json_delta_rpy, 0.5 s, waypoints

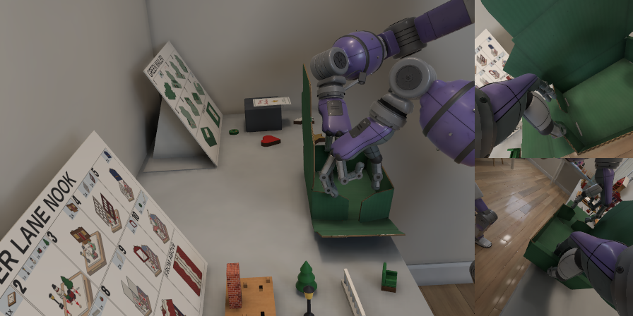R 489 -137 819, 2 -9 -100, 3 100 -9, 5, tips 16 41 124, 23 61 125, 6 61 123, -11 44 55. L 509 97 862, -8 1 -100, -100 1 8, 62, tips 15 -8 125, 23 -85 126, 6 -86 125, -10 -40 66. Base. Camera 707 865 1273, 2 -92 -40, -100 1 -7

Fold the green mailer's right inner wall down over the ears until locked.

{"right": {"position": {"x": 0.9, "y": 0.4, "z": -0.2}, "rotation": {"roll": 0.7, "pitch": 0.2, "yaw": -0.6}, "grip": 0.00, "thumb": {"thumb_x": 0.0, "thumb_y": 10.5, "thumb_z": -3.9}, "index": {"index_x": -0.8, "index_y": -3.0, "index_z": -1.1}, "middle": {"middle_x": 0.0, "middle_y": -1.1, "middle_z": 0.0}, "ring": {"ring_x": 0.1, "ring_y": -0.5, "ring_z": -0.1}}, "left": {"position": {"x": -2.1, "y": 1.8, "z": -10.4}, "rotation": {"roll": 0.0, "pitch": -2.4, "yaw": -0.6}, "thumb": {"thumb_x": 0.1, "thumb_y": -0.2, "thumb_z": 0.0}, "index": {"index_x": 0.3, "index_y": 0.5, "index_z": 0.1}, "middle": {"middle_x": -0.1, "middle_y": 0.7, "middle_z": 0.0}, "ring": {"ring_x": 0.0, "ring_y": 0.0, "ring_z": 0.1}}, "base": {"forward": 0.0, "left": 0.1, "turn_left": 0.0}}
